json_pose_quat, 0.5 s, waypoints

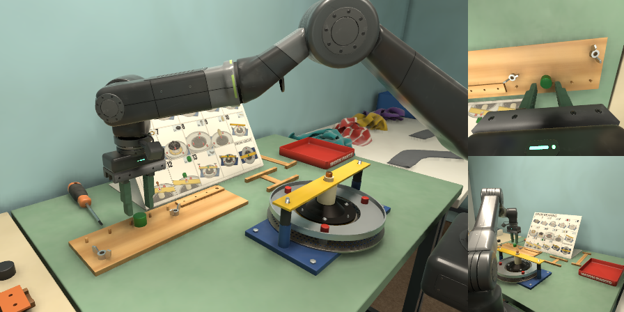R 634 451 905, 0 0 -100, 2 100 0, 36. Base. Camera 76 754 1239, 65 -68 -34, -72 -70 2
{"arm": {"position": [0.634, 0.451, 0.905], "rotation": [0.000, -0.009, -1.000, 0.002], "gripper": 0.036}, "base": [0.000, 0.000, 0.000]}

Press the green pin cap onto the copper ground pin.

{"arm": {"position": [0.634, 0.451, 0.884], "rotation": [0.001, -0.009, -1.000, 0.003], "gripper": 0.000}}
